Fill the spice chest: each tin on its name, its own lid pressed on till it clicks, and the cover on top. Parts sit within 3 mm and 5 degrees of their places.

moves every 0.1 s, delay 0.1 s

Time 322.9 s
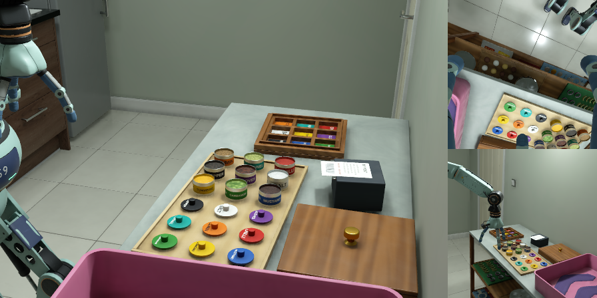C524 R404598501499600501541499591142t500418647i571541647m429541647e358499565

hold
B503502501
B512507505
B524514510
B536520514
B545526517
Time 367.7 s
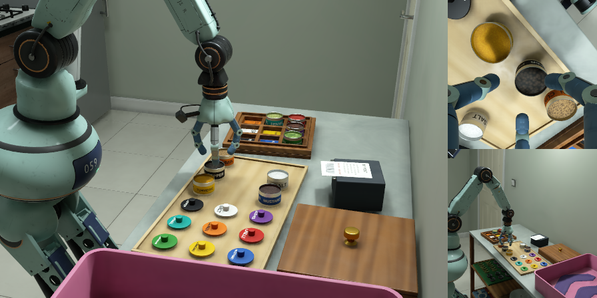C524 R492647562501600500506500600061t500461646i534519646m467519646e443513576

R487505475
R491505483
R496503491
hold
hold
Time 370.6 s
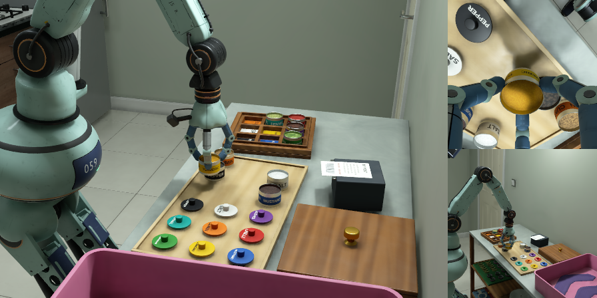C524 R490645557500600500505500600047t500468646i527516646m473516646e442512575

R525499544
R525499545501498500500
R524500545501497500500
R525500544
R524500544501498499500
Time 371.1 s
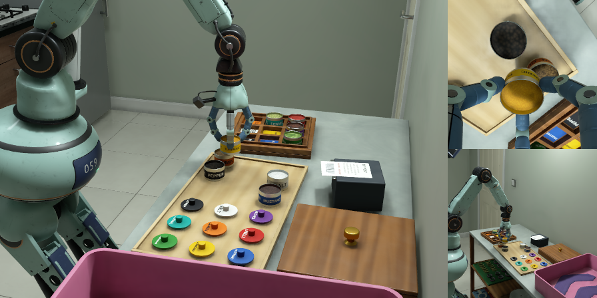C524 R504643581499600499501501600047t500468646i527516646m473516646e448514585

R525500545501498499500
R525500545501498500500
R525500544501498500500
R524500544501498500500
R524500544501498499500
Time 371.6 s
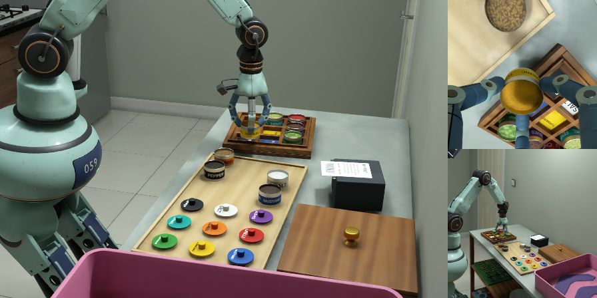C524 R517644605499600500498500600047t500468646i527516646m473516646e455521595

R524500544500498499500m511492496
R524500543500498500500
R520501536
R517503529
R512505520
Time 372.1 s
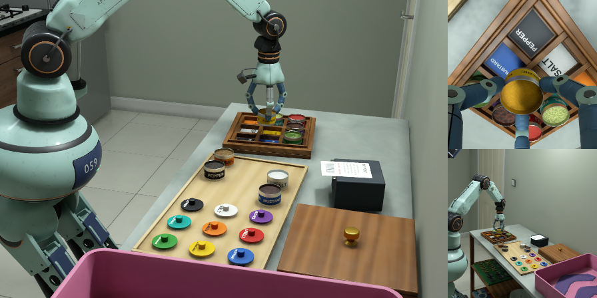C524 R530644627499600499495501600047t500468646i527516646m473515646e463531606

R507506513
R503503506
hold
R500500500
hold
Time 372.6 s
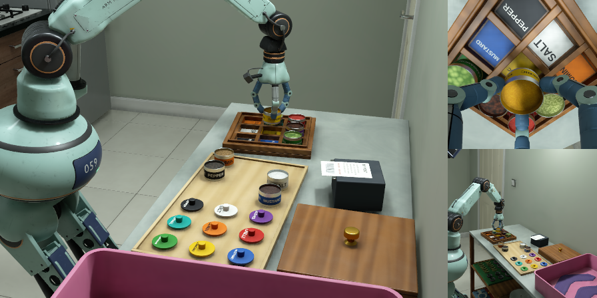C524 R534646634499600500495500600047t500468646i527516646m473515646e465535610

R500501500
R500504499
R499509499
R500511499
R500512499
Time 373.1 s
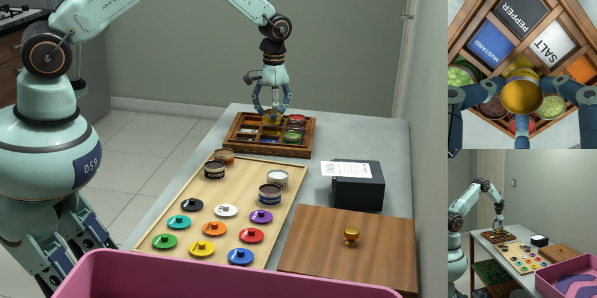C524 R534648633500600500495500600047t500468646i527516646m473515646e466536610

R500513500
R500513500
R500510500
R500508500
R500506500
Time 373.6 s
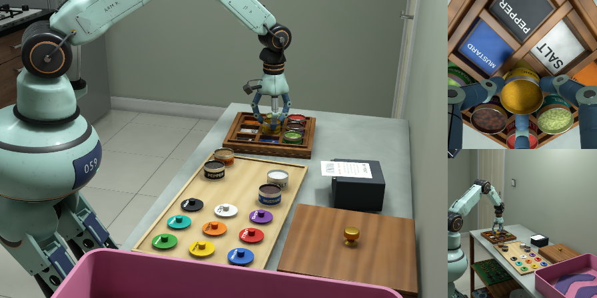C524 R534654633500600500495500600047t500468646i527516646m473515646e468539610

R500504500
Ri490492496
hold
hold
R500500500t500505499i494496498m506496498
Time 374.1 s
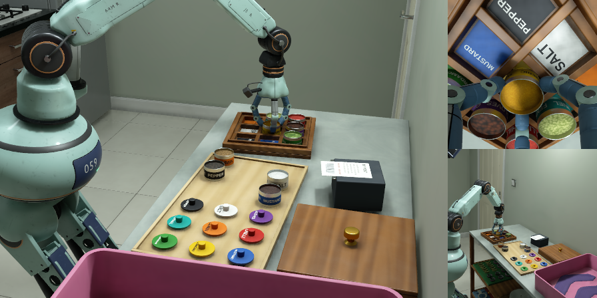C524 R534656633500600500495500600047t500468646i527515646m473515646e469540611

R500499500t500501500i500501500m499500500
Rt500498500i502502500m498501500
R500499500t500496500i503502500m496502500
R500494499t500494500i505503500m495503500
R500489497
R499484490
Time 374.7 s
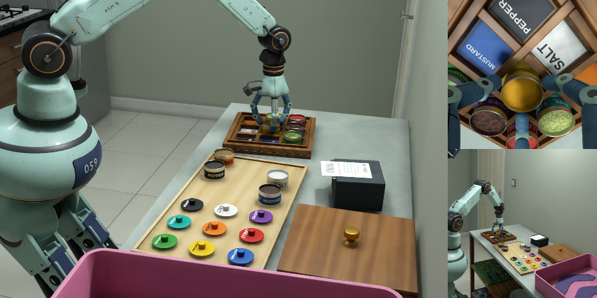C524 R534654633500600500495500600058t500463646i531518646m468518646e468540610

R498481480
R497484467
R496490455500502500500
R496496449
R496499447500502500500
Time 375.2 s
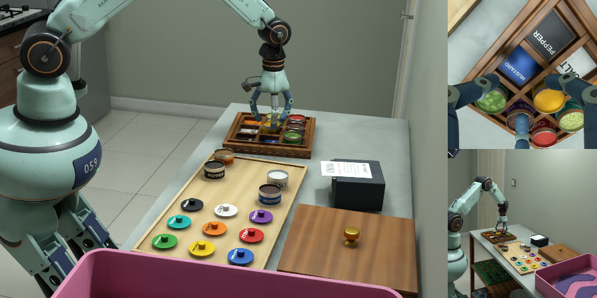C524 R532647617500600500496500600061t500461646i533519646m467519646e465532603

R496500446500502500500
R496500446499503500500
R495500446
R495500446500502500500
R495500446500502500500
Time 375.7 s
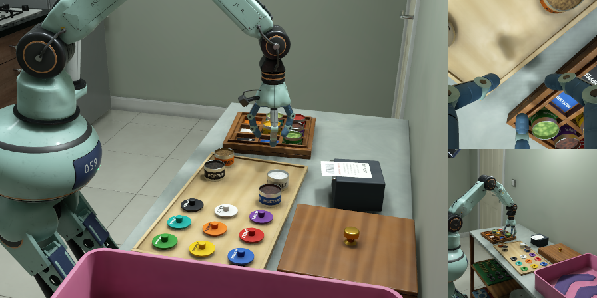C524 R529647588500600500500500600061t500461646i533519646m467519646e462528589

R496500446499503500500
R496500446
R495500446499502500500
R495500446499502500500
R495500447500502500500
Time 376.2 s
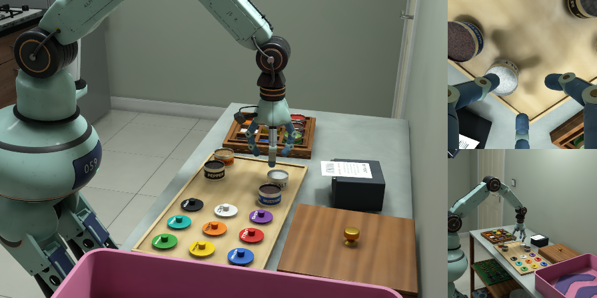C524 R527647558500600500504500600061t500461646i533519646m467519646e461529575

R496501454500502500500
R497502462
R498504473
R498506482
R500504491
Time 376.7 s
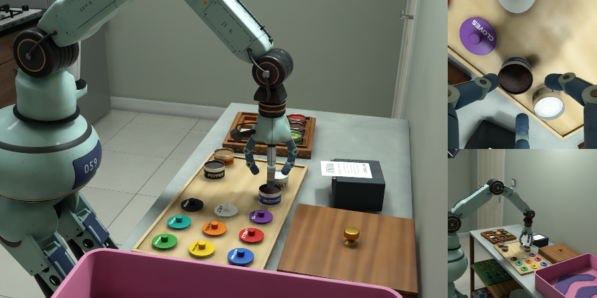C524 R525648538500600501506499600061t500461646i533519646m467519646e460532565

hold
R500500500
hold
R500501500
R500505500
R500509500
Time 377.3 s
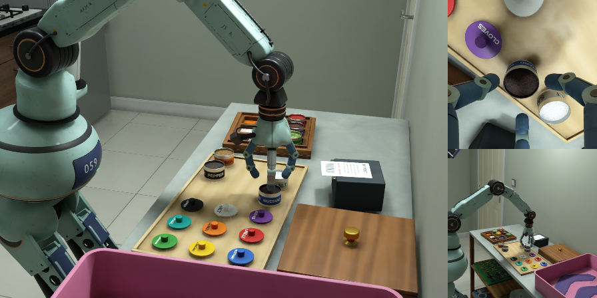C524 R525649536501600500506500600061t500461646i533519646m467519646e461533563

R500513500
R500514500
R500512500
R500509500t500506500i495497500m505498500
R500506500t500512500i490494500m510495500
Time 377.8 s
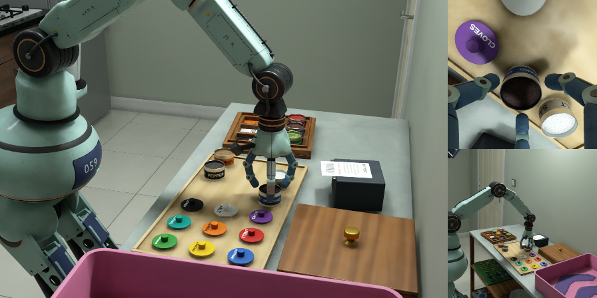C524 R525656536500600501506499600061t500461646i533519646m467519646e463537562

R500503500t500512500i490494500m510494500
Rt500502499i497498499m503498499
R500501500t500504498i493496497m507496497
Rt500509496i488493495m512493495
Ri488493495m513493495
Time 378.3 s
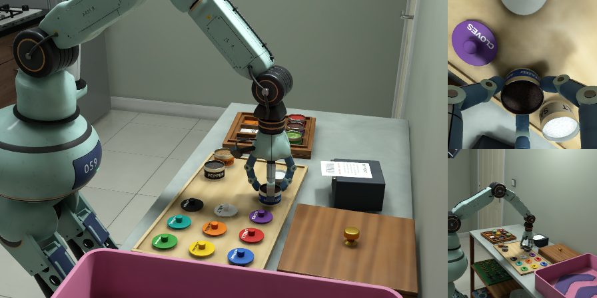C524 R525657536501600500506500600047t500468646i527516646m473516646e463537562

Rm512493496
Rt500509497
R500499500
R500495500
R500490501
R500482505
R500475511
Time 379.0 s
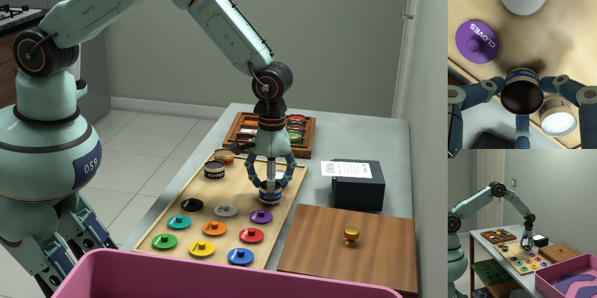C524 R525654537501600500506500600047t500469646i527516646m473516646e463536563

R501475524500499501500
R503479537500498501500
R503488547500497500500
R503495553500497500500
R503499555500498500500
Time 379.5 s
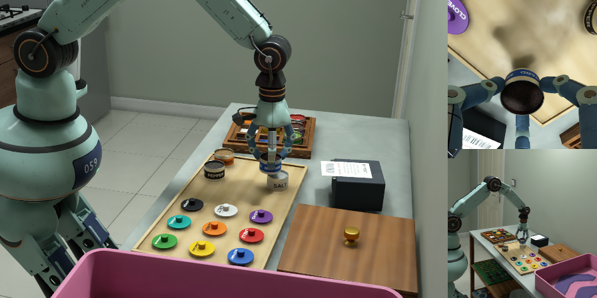C524 R526644555500600500503500600047t500469646i527516646m473516646e459528571

R504499555500498500500
R504500555501497500500
R504500555501497501500
R503500554501497501500
R503500554501497500500
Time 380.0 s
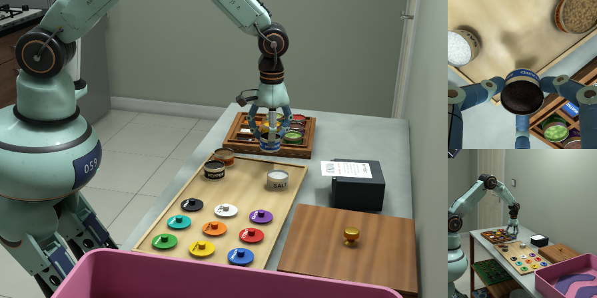C524 R528643584500600500499500600047t500469646i527516646m473516646e460526585

R503500555
R503500553500498500500
R503501545500498500500
R502503536
R502505526
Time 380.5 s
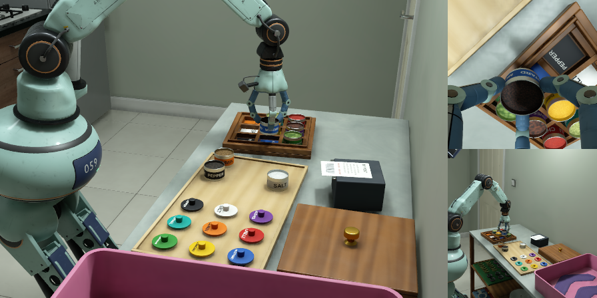C524 R530644611500600499495501600047t500469646i527516646m473516646e462528598

R501506516
R501503507
R500501502
hold
hold
R500505499i489492496m511492496
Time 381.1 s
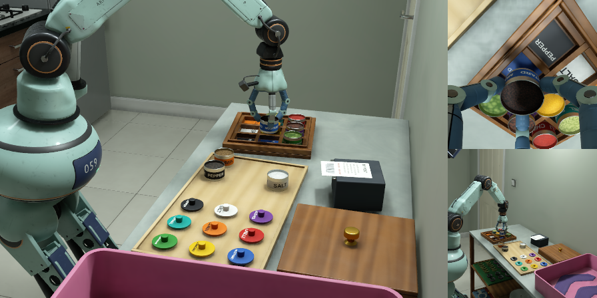C524 R530646617500600500495500600047t500469646i527516646m473516646e463530602

R500509498
R500512499
R500512500
R500513500
R500513500
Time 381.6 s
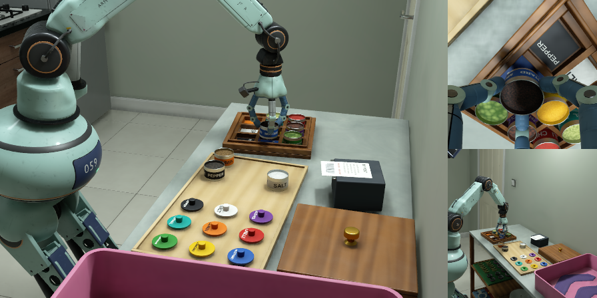C524 R530651617500600500495500600047t500468646i527515646m473515646e465532602

R500511500
R500508500
R500505500
R500503500
hold
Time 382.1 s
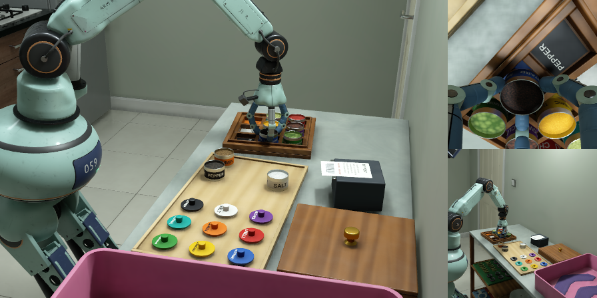C524 R530656617500600500495500600047t500468646i527515646m473515646e467535602

hold
R500500500
hold
hold
R500501500
R500502500
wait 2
R500501500t500505498i494496498m506496498
R500500500t500501500i499500500m501500500
Rt500498500i502501500m498501500
R500500500t500496500i504502500m496502500
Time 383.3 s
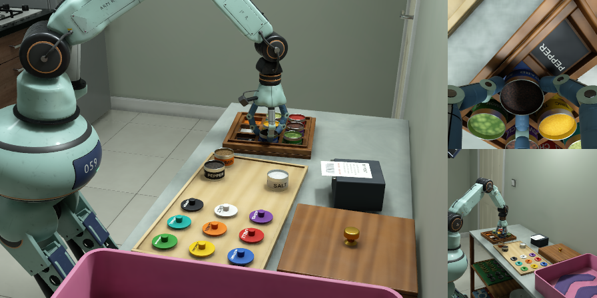C524 R530656617500600500495500600049t500467646i528516646m472516646e467535602

R499496499t500496500i504502500m496502500
R498490498t500496500
R494483494i502501500
R489480489i502501500m499501500
R480483480t500499500m499501500
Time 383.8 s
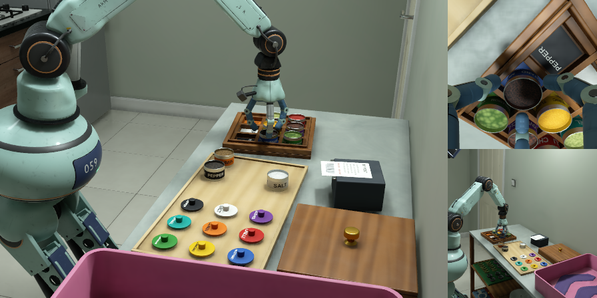C524 R528651615500600500495500600058t500463646i532518646m468518646e465532601

R472488473t500499501
R468494468i501501501m499501501
R466498466500501500500
R466500467
R467500467
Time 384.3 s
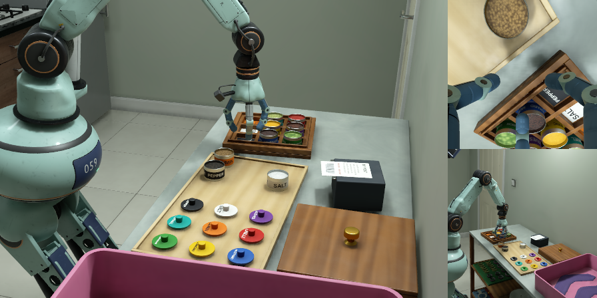C524 R512647600501600500495500600062t500461647i534519647m466520647e455520593

R471501471
R476503476
R482505482
R488505488
R494503495
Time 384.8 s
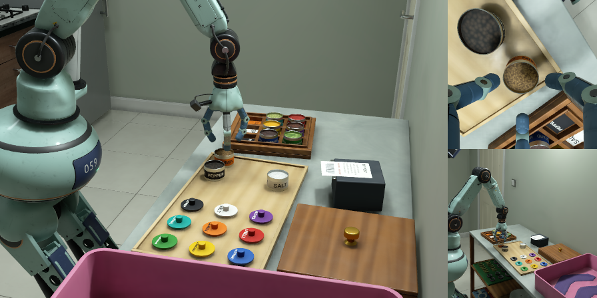C524 R499648587501600500495500600062t500461647i534519647m466520647e448515587

hold
hold
hold
R500505500
R500510501
R501513501
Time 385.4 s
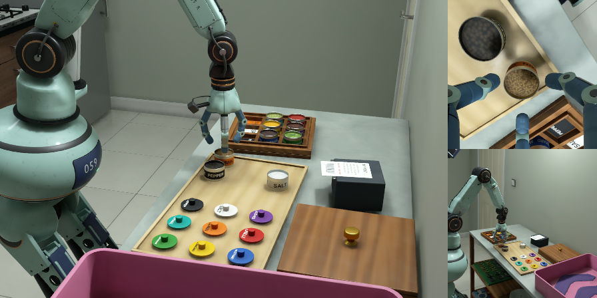C524 R498649586500600500495500600062t500461647i534519647m466520647e448515586

R501514500
R500512500
R500508500t500507500i494497500m506497500
R500505500t500513500i489494500m511494500
R500504500t500506500i495497500m505497500
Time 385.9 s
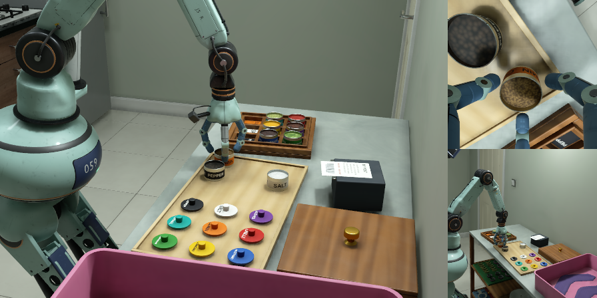C524 R498656586500600500496500600059t500463647i533519647m467519647e453518586

Rt500504498i494496498m506496498
Rt500507497i489494496m511493496
Rt500511496i485492494m515491494
hold
hold
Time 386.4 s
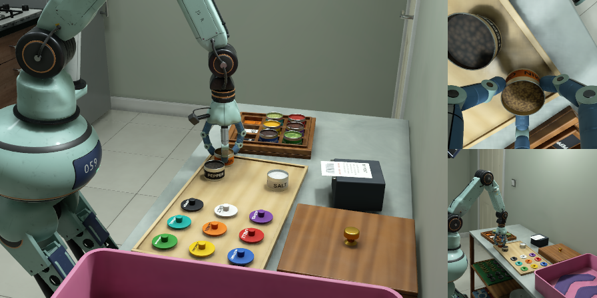C524 R498657586500600500495500600047t500469646i528515647m472516647e453519586

R500495500m514493495
R500489501
R501481505
R503475511
R508475524
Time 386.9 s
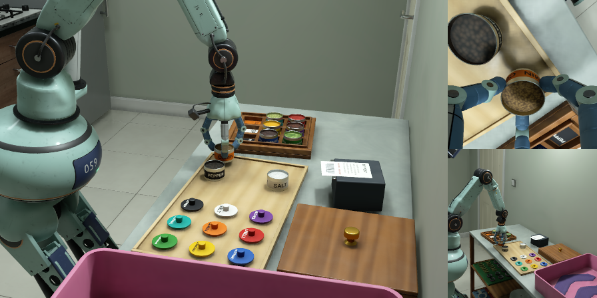C524 R498652587500600500496500600046t500469646i527515646m472516647e451517587

R512480537
R515488547
R516495552
R517500555
R517500554
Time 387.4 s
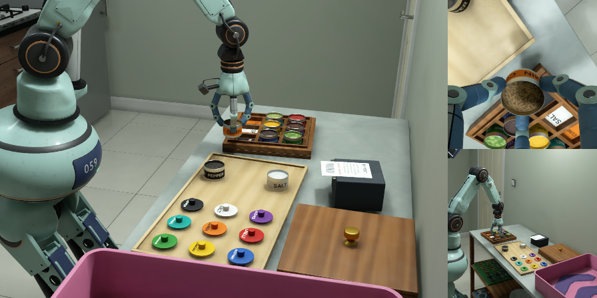C524 R505643607500600499495501600046t500469646i527515646m473516647e449515596

R517500554501499500500
R517500554
R517500553
R516500551501500500500
R514501545
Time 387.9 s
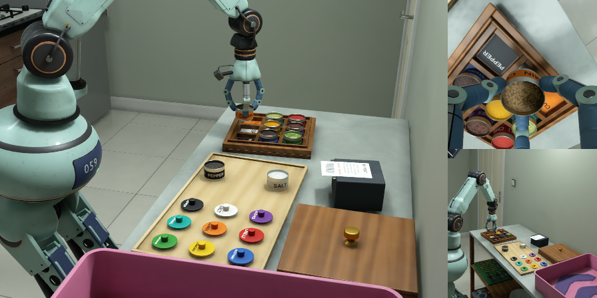C524 R515644636500600499495501600046t500469646i527515646m473516647e455523610

R511503537
R508505525
R505506515
R503504507
R501501502
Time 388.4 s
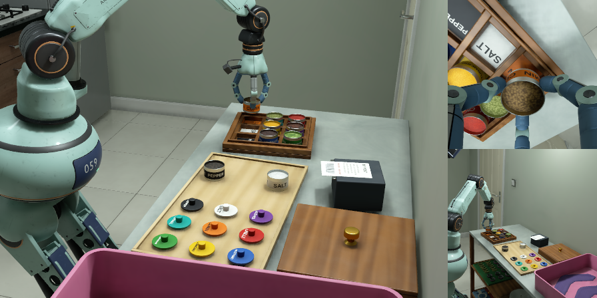C524 R520646653500600499495501600046t500469646i527515646m473516647e459531619

hold
hold
R501505498
R501510497
R501513498
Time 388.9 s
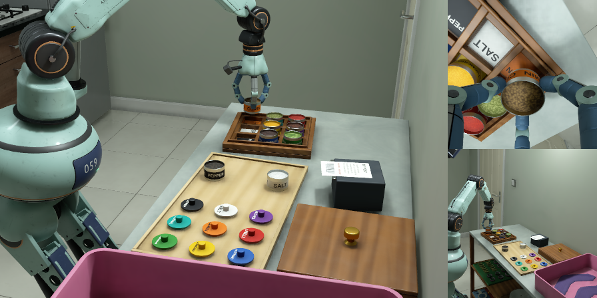C524 R521647654500600500495500600046t500469646i527515646m473516647e460532619

R500513499
R500514500
R500513500
R500510500
R500508500
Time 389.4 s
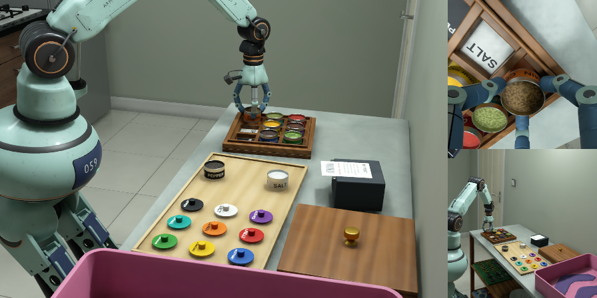C524 R521654653500600500495500600046t500469646i527515646m473516647e462536620

R500506500
R500504500
hold
hold
R500500500t500508498i489495497m511494496
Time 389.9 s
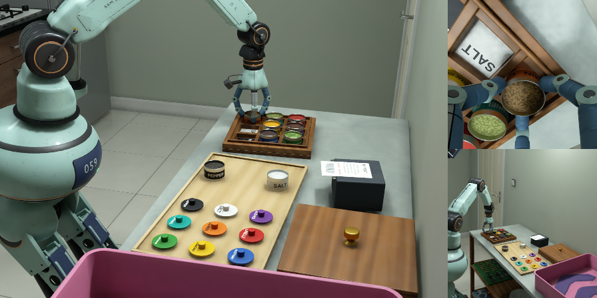C524 R521657653500600500495500600047t500469646i528516647m472516646e463537621

R500499500t500503499i496498499m504498499
Rt500499500i501500500m499501500
R500499500t500497500i503501500m497501500
R500494499t500495500i504502500m496502500
R500488497t500493500i506504500m495503500
R501483490t500495500i504503500
R502480480i502502500m498501500
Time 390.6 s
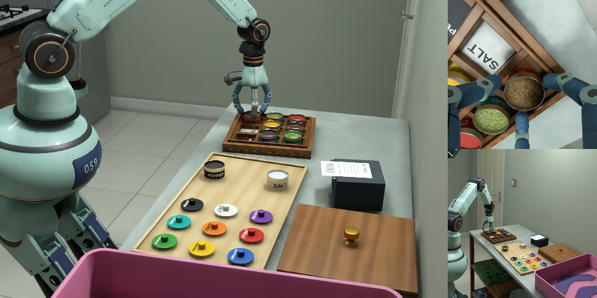C524 R521653652500600500495500600059t500463646i533519647m467519647e462535620

R504483466
R505490455500502500500
R506496449
R507499446500502500500
R507500445499502500500
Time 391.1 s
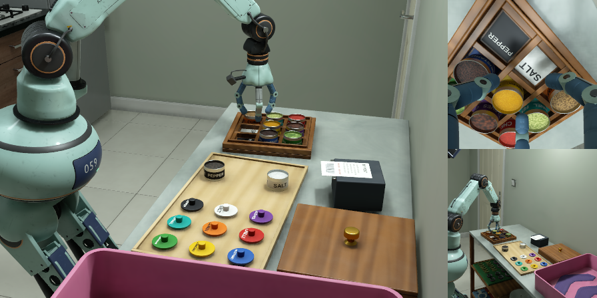C524 R523647631500600501497499600062t500461646i534520647m466519647e460528609

R506500444499503500500
R506500446
R506500446500502500500
R506500446499502500500
R506500445499503500500
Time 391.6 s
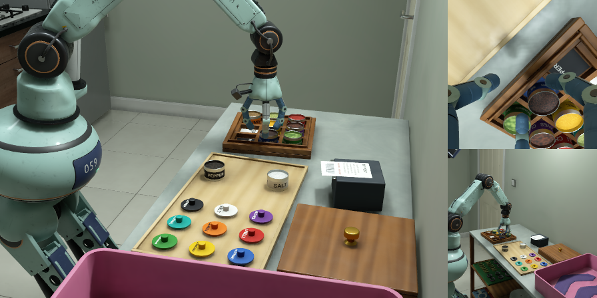C524 R526647601500600501501499600062t500461646i534520647m466519647e461527595

R506500445
R506500446499502500500
R506500445499503500500
R506500447
R505501453500501500500
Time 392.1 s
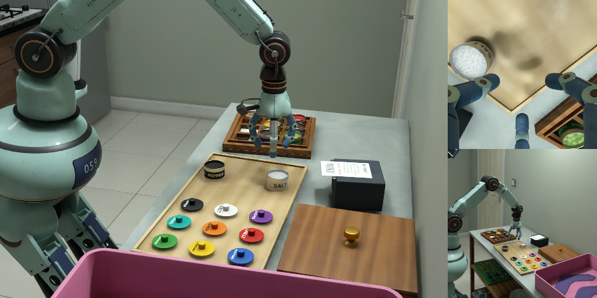C524 R529647571500600501505499600062t500461646i534520647m466519647e462529581

R504502461
R503504472499501500500
R502506482
R501504491
hold
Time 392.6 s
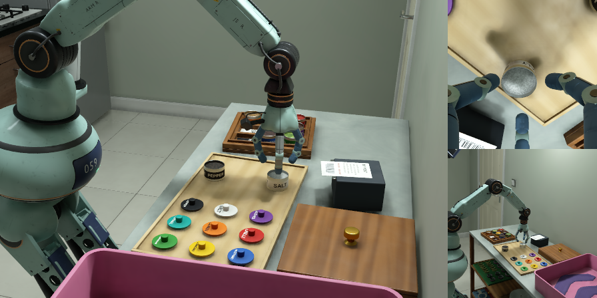C524 R531649555500600500507500600062t500461646i534520647m466519647e463533572

hold
hold
R500505500
R501510500
R501513500
R501514500
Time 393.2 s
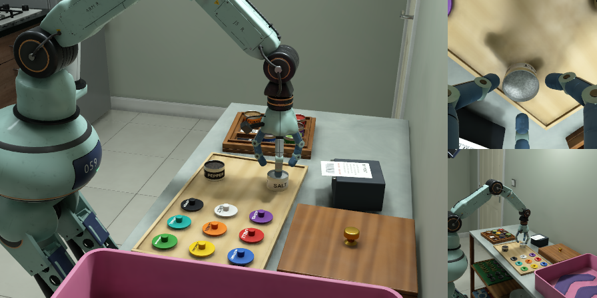C524 R531651555500600500507500600062t500461646i534520647m466519647e464534572

R500512500
R499509500t500505500i495497500m505497500
R500505500t500512500i489494500m511494500
R500503500i489494500
Rt500503500i496498499m504498499
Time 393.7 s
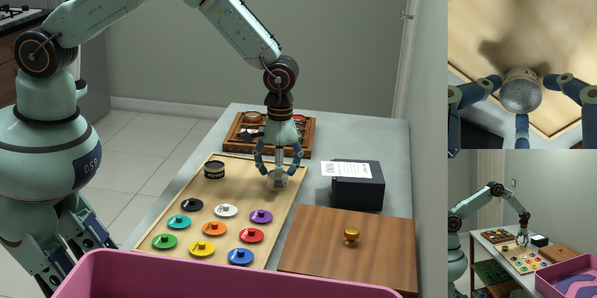C524 R531656555500600500507500600052t500466646i530517647m470517647e466537571

R500501500t500505498i492495497m508495497
Rt500509496i487492494m513492494
Rt500510496m514492494
Rm513492495
hold
R500499500
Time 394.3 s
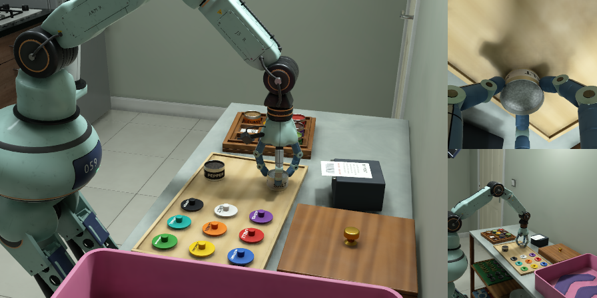C524 R531657555500600500507500600047t500468646i527516646m473516646e466538571

R500495500
R500490501
R499481505
R498475512
R495475525500499500500
